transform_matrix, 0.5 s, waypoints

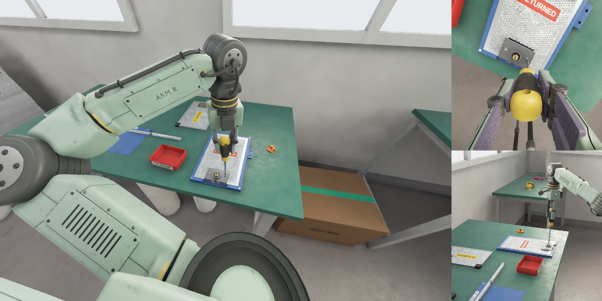R 555 97 195, 0 0 -100, 42 -91 0, 31. Base. Head 13 47. Camera 234 18 530, 67 16 -73, 23 -97 0
matrix: 0.905 0.425 -0.002 0.555 0.425 -0.905 -0.002 0.097 -0.003 0.001 -1.000 0.195; gripper: 0.031
base: 0.000 0.000 0.000
head: 0.231 0.818

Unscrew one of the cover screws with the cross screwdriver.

matrix: 0.423 0.906 0.002 0.556 0.906 -0.423 0.001 0.094 0.001 0.001 -1.000 0.189; gripper: 0.022
